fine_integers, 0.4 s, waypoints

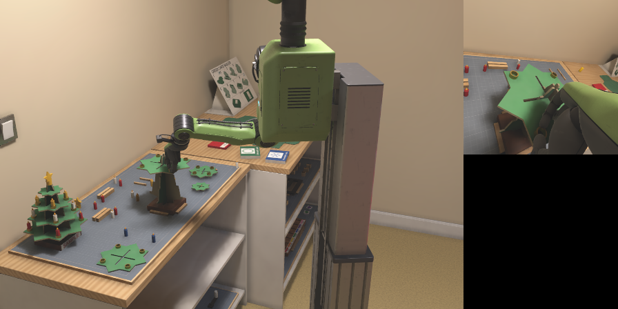R 406 -400 196, 6 5 -100, 29 -96 -3, 4, tips 18 33 107, 19 60 109, 6 45 63, -10 43 56. Base. Camera 260 1284 949, -4 -92 -38, -100 5 -1
40617,-39998,19575,-30660,-4561,-977,423,1753,3301,10715,1854,5988,10870,637,4461,6306,-1006,4329,5577,0,0,0

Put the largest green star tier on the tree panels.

40612,-39999,13101,-30712,-4554,-970,0,2154,5801,9215,2449,3472,8713,638,4469,6307,-1005,4337,5579,6,0,2
